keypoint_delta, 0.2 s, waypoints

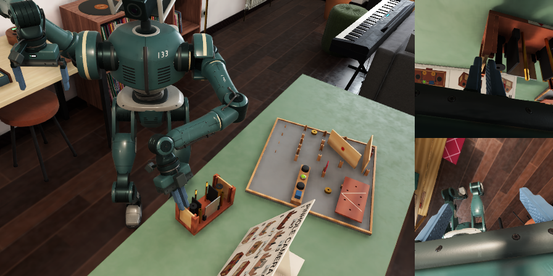R -430 582 867, 0 100 0, -100 0 -10, 110. L -14 879 693, 35 87 -35, 70 0 71, 9. Base. Camera 976, 5 65 76, 100 -7 0

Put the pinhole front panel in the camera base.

R500500500 L500478500503500503497500497 B500500500
